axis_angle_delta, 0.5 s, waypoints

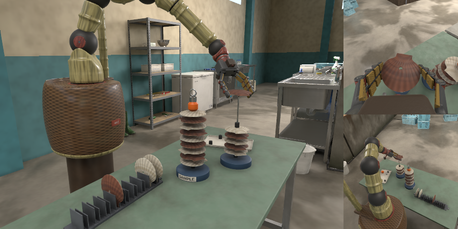R 740 187 321, 53 -46 -71, -65 -76 1, 103. Base. Camera 986 -879 490, -46 85 -24, 88 47 -2

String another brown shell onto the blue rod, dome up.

position: 0.0 0.0 -7.3; rotation: 0.25 -0.58 0.78 0.2; gripper: 9.4
base: 0.0 0.0 0.0
